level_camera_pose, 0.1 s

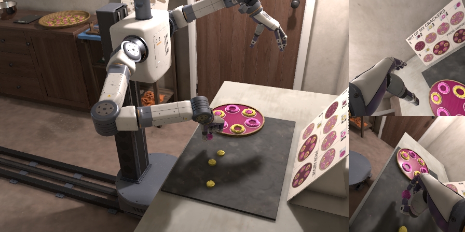R 93 831 1111, 0 100 0, 52 0 86, 14, tips 18 26 107, 18 66 107, 6 45 63, -10 42 56, -22 42 51. L 340 539 1306, 0 100 0, -93 0 38, 96, tips 15 12 123, 21 -106 124, 4 -106 125, -13 -107 122, -28 -104 102. Base. Camera 894, -3 54 84, 100 6 0
R523708528500600500552500586014t500500500i500500500m500500500r500500500l500500500 L585635576500600500407500538096t500500500i500500500m500500500r500500500l500500500 B500500500

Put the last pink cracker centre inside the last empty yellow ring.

R534707537501600500560500580000t500504498i500496498
